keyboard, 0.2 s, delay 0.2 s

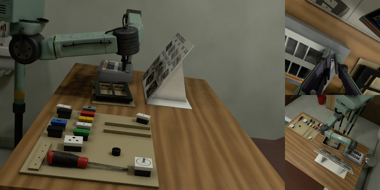R -23 386 1661, 0 100 0, 49 0 -87, 7. Base. Camera 454, 4 29 96, 99 -14 0

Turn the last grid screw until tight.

> a1 s3 e23 x7
